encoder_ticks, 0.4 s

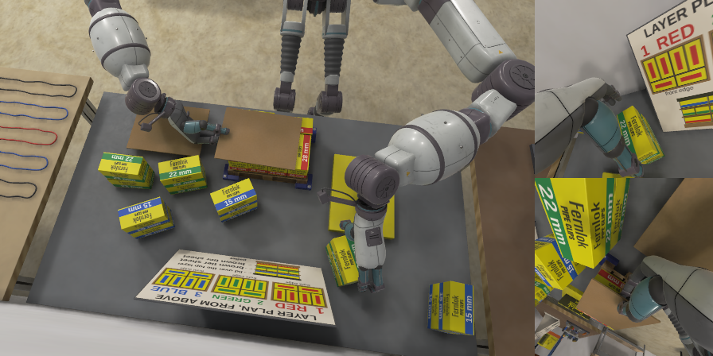R joints 121 90 -105 118 140 -52 93, 560 -293 109, 8 100 4, 4 4 -100, 0, tips 21 46 152, 29 66 154, 6 66 154. L joints 123 29 -84 87 53 -86 75, 913 80 163, 0 0 -100, -95 -31 0, 119, tips 22 21 148, 29 -137 150, 6 -136 151. Torso joints 309. Camera 1075 -135 1037, -38 -2 -93, -6 100 1
3430,3070,854,3386,3636,1455,3111,0,21,46,152,29,66,154,6,66,154,3449,2382,1094,3034,2647,1075,2902,119,22,21,148,29,-137,150,6,-136,151,309

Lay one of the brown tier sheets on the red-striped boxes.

3429,3069,853,3387,3635,1457,3112,0,21,52,150,29,63,153,6,64,153,3445,2381,1093,3034,2645,1077,2903,119,22,23,146,29,-139,148,6,-139,149,309
